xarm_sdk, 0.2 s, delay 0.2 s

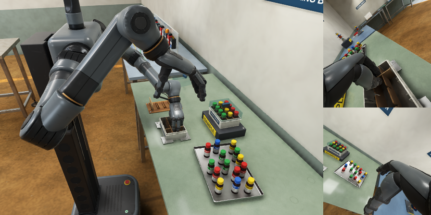R 401 -455 490, 0 0 -100, 100 0 0, 96, tips 17 -13 122, 29 106 123, 6 107 125, -18 107 121. L 461 -78 53, -2 -7 -100, -13 99 -7, 1, tips 16 -37 124, 24 -54 125, 6 -54 124, -14 -43 56. Base. Camera 298 -980 797, 9 83 -56, 99 -11 -1
right.set_servo_cartesian([401.4, -454.5, 489.8, -180.0, 0.0, 90.0])
right.set_gripper_position(850)
right.move_thumb(16.8, -12.7, 121.9)
right.move_index(29.1, 106.0, 123.5)
right.move_middle(5.6, 107.0, 124.6)
right.move_ring(-18.0, 106.8, 121.1)
left.set_servo_cartesian([460.8, -77.9, 53.4, -176.2, -1.5, -172.4])
left.set_gripper_position(12)
left.move_thumb(16.1, -36.6, 123.6)
left.move_index(24.1, -54.4, 124.5)
left.move_middle(5.6, -54.5, 124.3)
left.move_ring(-13.6, -43.0, 56.2)
base.move(0.0, 0.0, 0.0)

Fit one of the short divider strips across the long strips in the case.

right.set_servo_cartesian([401.6, -454.4, 489.7, -180.0, 0.0, 90.0])
left.set_servo_cartesian([460.6, -77.7, 71.2, -176.2, -1.6, -172.7])
left.set_gripper_position(146)
left.move_thumb(16.1, -30.1, 123.5)
left.move_index(25.3, -64.2, 124.5)
left.move_middle(5.6, -64.0, 124.2)
left.move_ring(-13.6, -41.0, 61.2)
